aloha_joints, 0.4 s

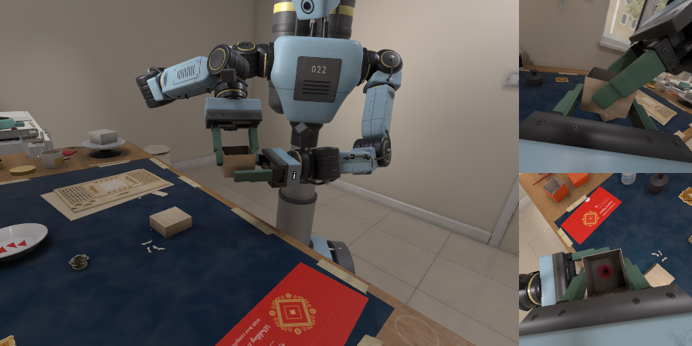R joints 59 52 -57 117 -125 78 39, 508 -217 169, 54 17 -82, 30 -96 0, 60. L joints 35 -7 -43 70 89 -30 112, 503 -220 146, 31 -95 0, -95 -31 1, 76. Torso joints 231. Camera 1006 -174 332, -93 1 -36, -2 100 6
[0.605, -0.129, -0.755, 1.226, 1.560, -0.518, 1.960, 0.69, 1.026, 0.914, -0.989, 2.037, -2.188, 1.359, 0.688, 0.55, 0.231]

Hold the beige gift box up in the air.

[0.627, -0.167, -0.753, 1.166, 1.562, -0.514, 1.942, 0.69, 1.026, 0.915, -0.988, 2.037, -2.187, 1.357, 0.687, 0.52, 0.231]
